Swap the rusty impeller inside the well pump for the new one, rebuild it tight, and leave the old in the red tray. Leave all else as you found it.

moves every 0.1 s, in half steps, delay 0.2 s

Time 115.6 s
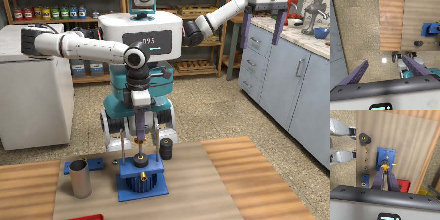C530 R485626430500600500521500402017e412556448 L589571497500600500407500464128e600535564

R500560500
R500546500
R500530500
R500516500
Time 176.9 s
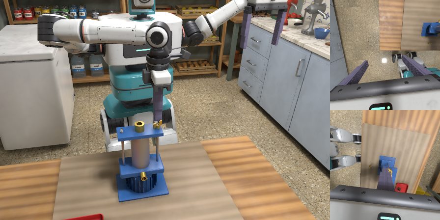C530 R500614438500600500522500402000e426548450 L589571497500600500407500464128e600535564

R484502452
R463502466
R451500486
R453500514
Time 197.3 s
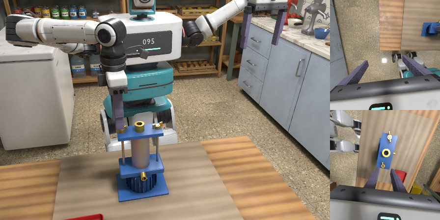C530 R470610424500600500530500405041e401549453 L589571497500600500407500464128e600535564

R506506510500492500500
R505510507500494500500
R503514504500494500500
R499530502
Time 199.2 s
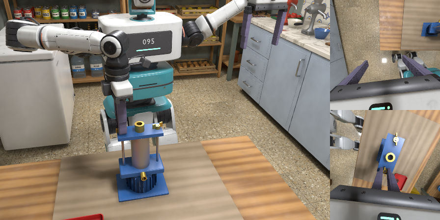C530 R471618427500600500537500407015e400553452 L589571497500600500407500464128e600535564

R500500500500580500500e502484505
R500500500500582500500
R500500500500582500500
R500500500500582500500
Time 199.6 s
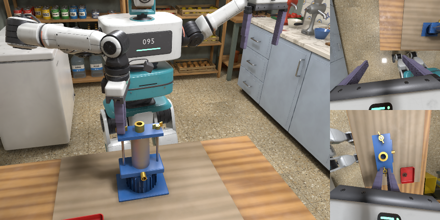C530 R471618427500600500489500401015e400551453 L589571497500600500407500464128e600535564

R500500500500584500500
R500500500500578500500e502486505
R500502500500550500500
hold
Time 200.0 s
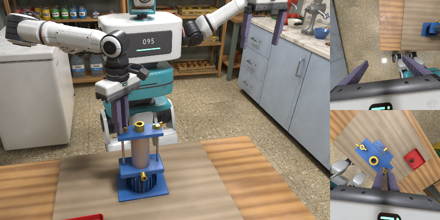C530 R471618427500600500434500425014e401549453 L589571497500600500407500464128e600535564

hold
hold
R500500500500504500512
hold
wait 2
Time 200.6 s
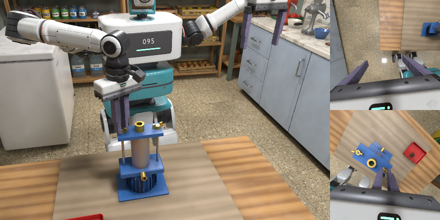C530 R471618427500600500424500435014e401547454 L589571497500600500407500464128e600535564

hold
hold
R500490500
R500472500
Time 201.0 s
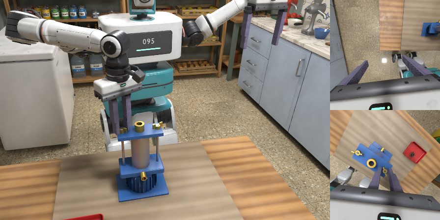C530 R471618427500600500423500436026e401547454 L589571497500600500407500464128e600535564

R504458500500492500514
R512454504500476500500
R520464505500466500500
R524478505500462500500
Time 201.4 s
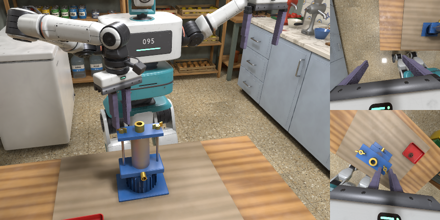C530 R472611427500600500426500432026e402546455 L589571497500600500407500464128e600535564

R524492505500462500500
R522498505500462500500
R524500505500462500500
R532502507500464500500e529496497
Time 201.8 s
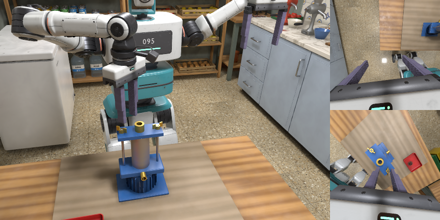C530 R477607428500600500449500414040e406545454 L589571497500600500407500464128e600535564

R540504509500464500500
R542502510500462500500
R540502509500462500500
R540502509500462500500
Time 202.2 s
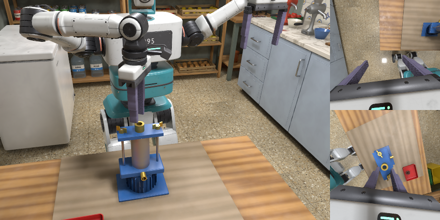C530 R484607430500600500475500403040e412545453 L589571497500600500407500464128e600535564

R536502509500464500500
R526504506500464500500
R520504505499462497500
R521508506501462498500
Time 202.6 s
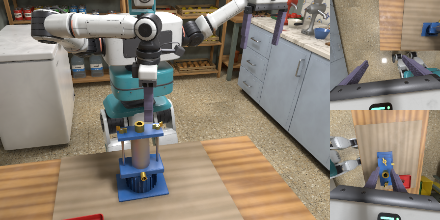C530 R492608432499600500504500400040e420546451 L589571497500600500407500464128e600535564

R524520505500464500500
R522534505500464500500
R514540503500474500500
R506536501500488500500
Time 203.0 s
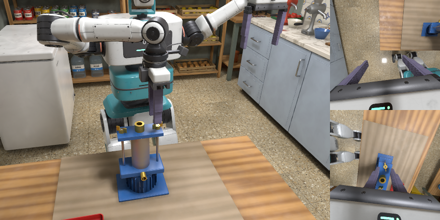C530 R497611433500600500532500405040e424548450 L589571497500600500407500464128e600535564

R500526500
hold
R500502500
hold
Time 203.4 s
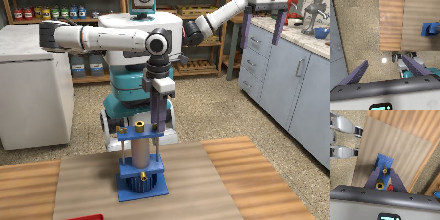C530 R498618433500600500540500409040e425552449 L589571497500600500407500464128e600535564

R500500500500500500460
hold
hold
hold
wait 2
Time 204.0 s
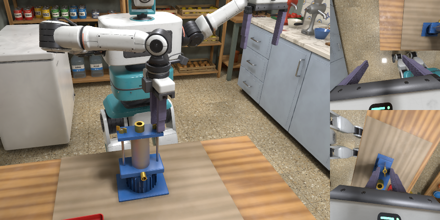C530 R498618433500600500540500408026e425552449 L589571497500600500407500464128e600535564

hold
hold
R500500500498522499500
R500500500498560499500e499484506
R500500500500586500500
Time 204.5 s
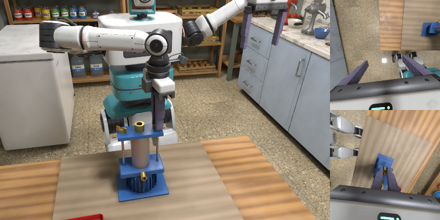C530 R498618433500600500538500408015e425552449 L589571497500600500407500464128e600535564

R500500500502594501500
R500502500500596500500
R500502500500598500500
R500502500500576500500e501484507
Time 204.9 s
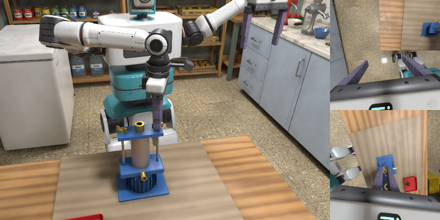C530 R498618433500600500477500403014e425549450 L589571497500600500407500464128e600535564

R500500500500538500500
hold
hold
R500500500500506500512
